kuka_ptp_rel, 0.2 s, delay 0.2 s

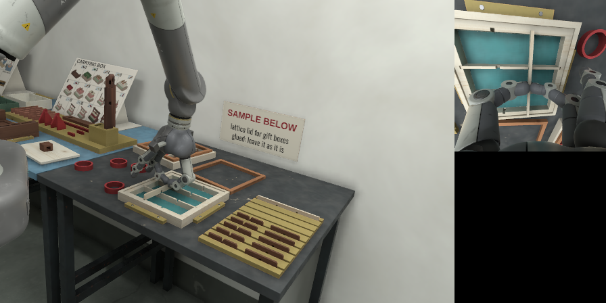R joints -5 35 23 112 -21 42 -98, 502 232 36, -6 11 -99, -49 86 12, 0, tips 0 -13 158, 30 102 173, 0 9 160, -30 102 173. Torso joints 702. Camera 175 -613 447, 49 81 -31, 87 -48 11

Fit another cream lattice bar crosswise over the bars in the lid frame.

PTP_REL {A1 -0.11, A2 0.20, A3 -0.08, A4 -0.04, A5 -0.05, A6 -0.18, A7 0.15}
